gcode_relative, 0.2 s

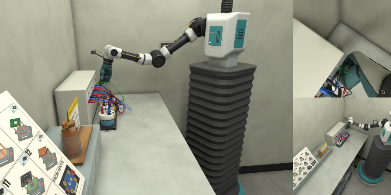R 596 -457 148, 51 48 -71, -23 -72 -65, 0, tips 20 36 106, 19 56 108, 6 45 63, -11 43 55, -23 42 51. Base. Camera 1144 777 512, -56 -76 -33, -80 60 0

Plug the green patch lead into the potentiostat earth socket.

G91 G1 X-1.2 Y0.5 Z0.2
